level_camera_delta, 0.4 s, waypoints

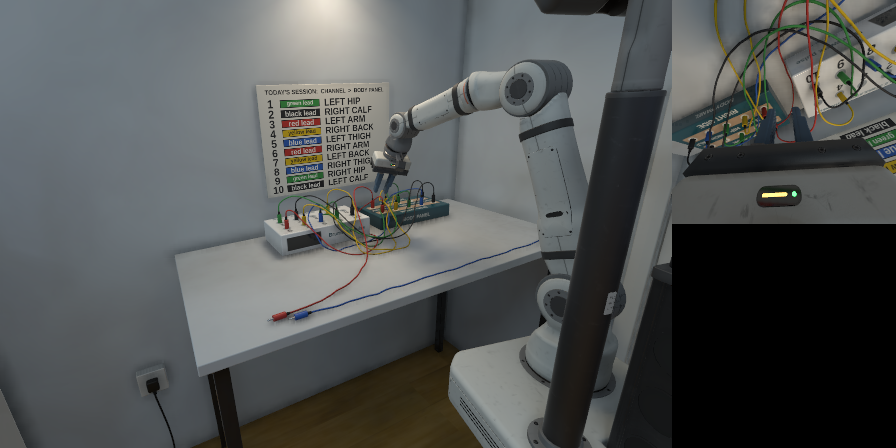R 134 265 1107, -25 89 38, -96 -19 -19, 23. Base. Camera 427, -1 32 95, 100 4 0

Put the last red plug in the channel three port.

R444524383457530513500 B500500500
